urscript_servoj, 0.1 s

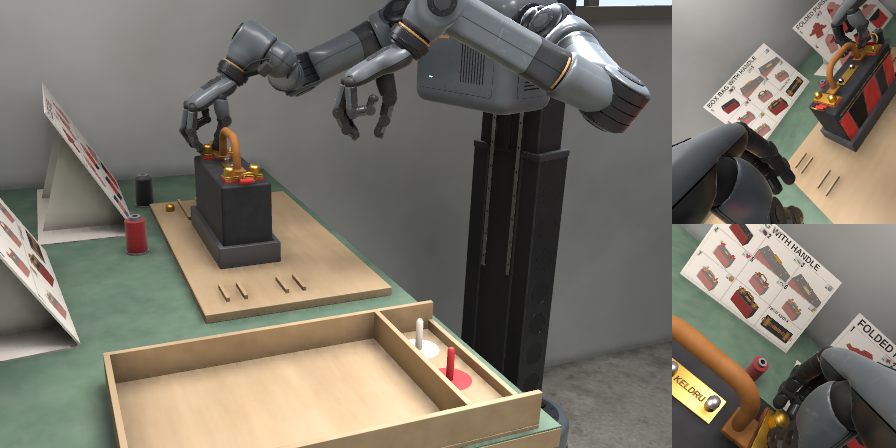R joints 50 40 -43 98 31 -89 63, 667 -147 194, -1 -1 -100, 97 -23 -1, 16, tips 16 31 123, 25 65 124, 6 62 124, -14 42 57. L joints 38 63 -14 109 76 -82 3, 600 268 287, -1 1 -100, -82 57 1, 22, tips 17 -27 124, 25 -66 125, 6 -66 125, -13 -41 66. Torso joints 700. Base. Camera 1334 1163 519, -57 -76 -32, -80 60 1
servoj([0.8689, 0.6980, -0.7487, 1.7157, 0.5340, -1.5555, 1.1011]) # right
rq_move(213) # right
set_thumb([0.016, 0.031, 0.123]) # right
set_index([0.025, 0.065, 0.124]) # right
set_middle([0.006, 0.062, 0.124]) # right
set_ring([-0.014, 0.042, 0.057]) # right
servoj([0.6566, 1.0975, -0.2432, 1.9000, 1.3290, -1.4240, 0.0603]) # left
rq_move(195) # left
set_thumb([0.017, -0.027, 0.124]) # left
set_index([0.025, -0.066, 0.125]) # left
set_middle([0.006, -0.066, 0.125]) # left
set_ring([-0.013, -0.041, 0.066]) # left
set_torso([0.700])
set_base([0.000, 0.000, 0.0000])

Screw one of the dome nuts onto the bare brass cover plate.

servoj([0.8336, 0.7967, -0.6840, 1.7366, 0.8012, -1.3010, 0.5922]) # right
rq_move(210) # right
set_thumb([0.016, 0.032, 0.122]) # right
set_index([0.025, 0.066, 0.124]) # right
set_middle([0.006, 0.063, 0.124]) # right
set_ring([-0.013, 0.042, 0.057]) # right
servoj([0.6562, 1.0967, -0.2429, 1.8943, 1.3303, -1.4225, 0.0550]) # left
set_thumb([0.016, -0.028, 0.124]) # left
set_index([0.025, -0.066, 0.124]) # left
set_middle([0.006, -0.067, 0.125]) # left
set_ring([-0.013, -0.040, 0.066]) # left
set_base([0.000, 0.000, -0.0003])
